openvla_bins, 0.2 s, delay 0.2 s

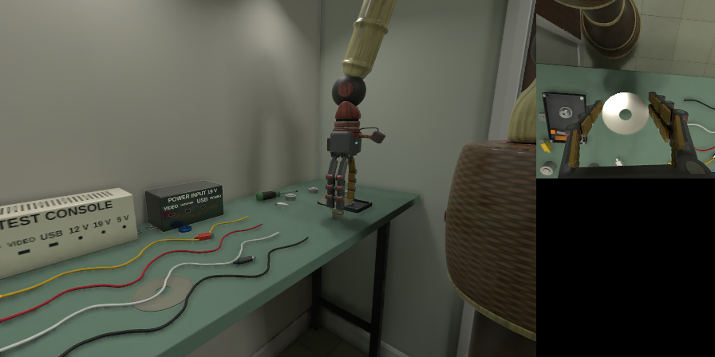R 204 54 702, 1 98 18, -62 15 -77, 91. Camera 1083, -2 -98 -19

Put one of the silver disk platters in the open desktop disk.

149 123 157 128 128 128 167
